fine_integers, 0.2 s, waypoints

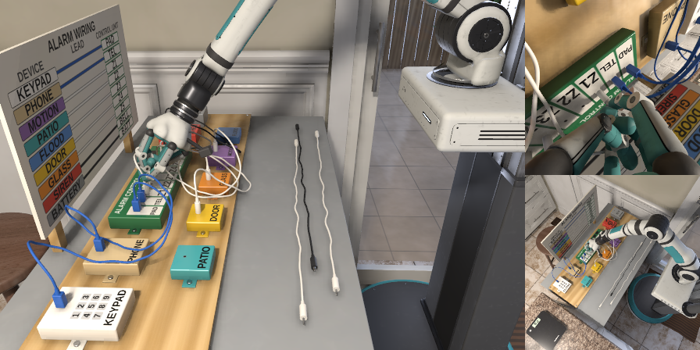R 756 147 923, 52 42 -74, 81 2 58, 15, tips 0 32 87, 6 -4 141, -5 -9 126, -4 2 140, 18 5 103. Base. Camera 459 944 1377, 4 -87 -49, -100 -4 -1
75621,14696,92336,18257,21402,10585,1487,0,3185,8713,581,-435,14138,-492,-879,12604,-365,241,14028,1798,464,10318,0,0,0

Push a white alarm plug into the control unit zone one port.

75598,14756,92054,18282,21419,10561,2469,0,2779,10010,1381,-736,14138,-1242,-1695,11108,-965,1041,14228,1982,640,9328,-7,-2,-1
